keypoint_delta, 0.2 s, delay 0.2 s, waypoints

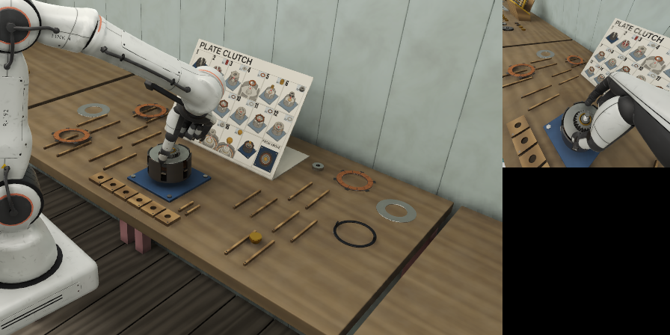R -163 702 1259, -37 93 6, 14 -1 99, 49, tips 21 18 177, 21 113 178, 9 64 89, -15 61 80, -31 59 72. Base. Camera 802, 4 51 86, 100 -7 0

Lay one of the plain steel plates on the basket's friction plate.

R500500500502499516498499485t500501500i500501500m500497510r500497509l501499505 B501499500
